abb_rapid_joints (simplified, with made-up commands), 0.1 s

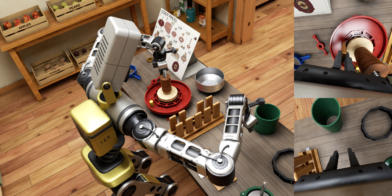R joints 105 79 -101 112 -100 77 44, 447 -380 151, 34 -5 -94, -16 -99 -1, 30. L joints 103 42 -101 106 -82 86 35, 430 163 140, 0 0 -100, -45 -89 0, 10. Torso joints 347. Base. Camera -253 -817 1139, 36 63 -69, 78 -61 -16
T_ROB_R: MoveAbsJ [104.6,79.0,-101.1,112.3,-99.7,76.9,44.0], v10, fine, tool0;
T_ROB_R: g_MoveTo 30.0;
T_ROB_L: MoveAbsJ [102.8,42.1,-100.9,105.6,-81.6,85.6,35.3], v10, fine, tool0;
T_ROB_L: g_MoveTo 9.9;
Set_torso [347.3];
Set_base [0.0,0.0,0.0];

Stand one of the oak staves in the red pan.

T_ROB_L: MoveAbsJ [102.7,42.1,-100.9,105.7,-81.7,85.5,35.4], v10, fine, tool0;
T_ROB_L: g_MoveTo 30.0;
